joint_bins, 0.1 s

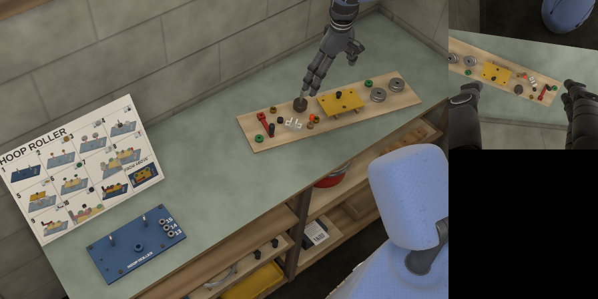R joints -23 134 19 114 -61 31 49, 649 -469 280, 0 0 -100, 0 100 0, 152, tips 0 -92 177, 15 90 178, -15 90 178. Torso joints 561. Base. Camera -66 501 1407, 49 -38 -79, -63 -78 -2

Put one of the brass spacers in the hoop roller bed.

128 128 128 128 128 128 128 255 128 128 128 128 128 128 128 128 128 128 127 140 126
